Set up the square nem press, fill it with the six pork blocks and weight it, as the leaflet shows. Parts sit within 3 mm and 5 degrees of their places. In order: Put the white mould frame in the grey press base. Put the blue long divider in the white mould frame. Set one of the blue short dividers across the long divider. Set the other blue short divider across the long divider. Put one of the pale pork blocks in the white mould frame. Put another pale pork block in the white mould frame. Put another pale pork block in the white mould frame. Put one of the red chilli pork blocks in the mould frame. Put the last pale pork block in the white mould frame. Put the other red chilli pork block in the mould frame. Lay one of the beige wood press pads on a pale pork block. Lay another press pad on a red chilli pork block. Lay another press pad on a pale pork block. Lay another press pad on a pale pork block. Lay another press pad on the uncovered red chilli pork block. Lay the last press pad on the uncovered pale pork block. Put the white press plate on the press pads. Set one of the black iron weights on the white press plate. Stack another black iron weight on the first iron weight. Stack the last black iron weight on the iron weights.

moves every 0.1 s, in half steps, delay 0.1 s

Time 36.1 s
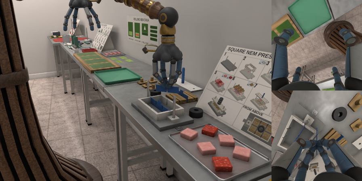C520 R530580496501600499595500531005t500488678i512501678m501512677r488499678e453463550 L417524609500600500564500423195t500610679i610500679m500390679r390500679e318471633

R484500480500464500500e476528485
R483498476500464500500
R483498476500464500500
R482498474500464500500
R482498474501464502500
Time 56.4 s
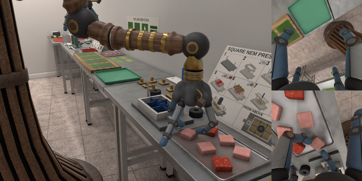C520 R541598425500600500430500571046t500467663i643500660m500532663r356500660e448511469 L418524609500600500564500423195t500610679i610500679m500390679r390500679e318471633

R497516499t500504500m500495500r498500498
R497510499t500510500m500490500
R500504500t500500499i503500497m500498499
Rt500501498i499500500m500495497r501500501
Rt500501497i496500503r505500504
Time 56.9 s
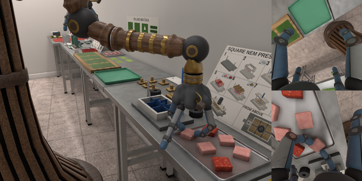C520 R541600425500600500430500571038t500471663i642500661m500529663r357500661e449511469 L418524609500600500564500423195t500610679i610500679m500390679r390500679e318471633

Rt500504499i495500504m500494498r507500505
Ri497500503m500495498r507500505
Ri498500501r507500505
Rr508500505
R498488501i497500502r508500505
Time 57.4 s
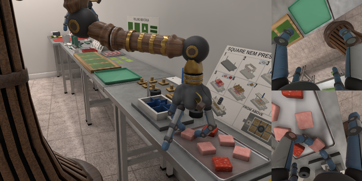C520 R541600425500600500430500571037t500471663i633500668m500528662r367500668e449511469 L418524609500600500564500423195t500610679i610500679m500390679r390500679e318471633

R496468501i494500504r506500504
R493444505502502499500r506500504
R486428515502506499500e454508442
R481418524500508500500r502500501e443506412
R475412530501510502500e451502411
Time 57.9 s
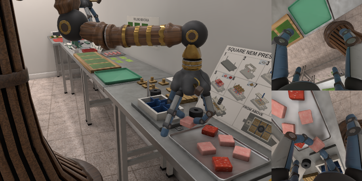C520 R540587428500600499432501573037t500471663i627500672m500528662r376500674e442513461 L418524609500600500564500423195t500610679i610500679m500390679r390500679e318471633

R469412539503512501500e460498429
R466420553504512501500r501500500
R456436562504516501500
R450456575503522501500
R446482581503526501500r502500501
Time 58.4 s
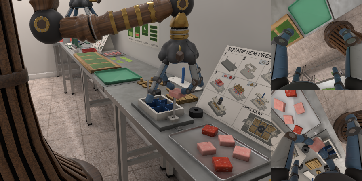C520 R531567441501600499442502582037t500471663i627500672m500528662r377500674e428511439 L418524609500600500564500423195t500610679i610500679m500390679r390500679e318471633

R447516578503526503500
R456546567503522503500
R471572544503514501500
R485582522503506501500
R492568507
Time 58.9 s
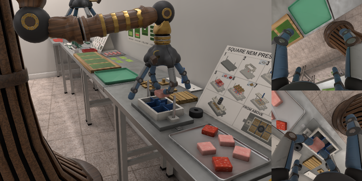C520 R520577459500600499458501591037t500471663i627500672m500528662r379500675e420510432 L417524609500600500564500423195t500610679i610500679m500390679r390500679e318471633

R496544501
R499520498
hold
hold
hold
hold
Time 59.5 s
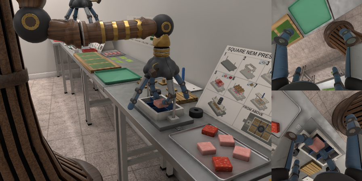C520 R520585459500600500459500591037t500471663i627500672m500528662r379500675e419510432 L418524609500600500564500423195t500610679i610500679m500390679r390500679e318471633

R499514498
R499528498
R497532499
R497528497t500503498m500496498
R499518498t500501499m500499499
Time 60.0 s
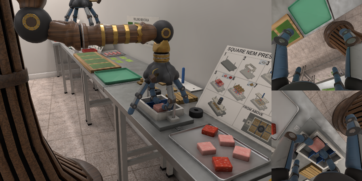C520 R520591459500600500459500591037t500471663i627500672m500528662r379500675e420510433 L418524609500600500564500423195t500610679i610500679m500390679r390500679e318471633

R499508498t500499500m500501500
Rt500498500m500502500
Rt500497500m500502500
Rt500496500i507500495m500505500r491500495
Ri512500491r484500490
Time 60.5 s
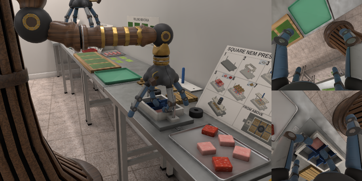C520 R520593459500600500459500591041t500469663i627500672m500530662r379500675e420510433 L418524609500600500564500423195t500610679i610500679m500390679r390500679e318471633

Ri513500491r484500489
Ri512500490r485500489
Ri508500493r489500492
Ri504500496
R497496499i505500495r496500497
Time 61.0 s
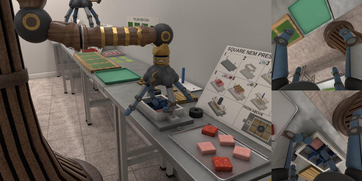C520 R520593459500600500459500591048t500466663i640500663m500533662r356500660e420510433 L418524609500600500564500423195t500610679i610500679m500390679r390500679e318471633

R497476499t500502499i504500496m500497498r501500501
R501454496t500501500i506500495m500499500r499500499
R508432482500502500500t500501500i505500495m500497499r501500500
R518422466500506500500t500502499i501500499m500496499r504500503
R529434445501510502500i495500504r507500505
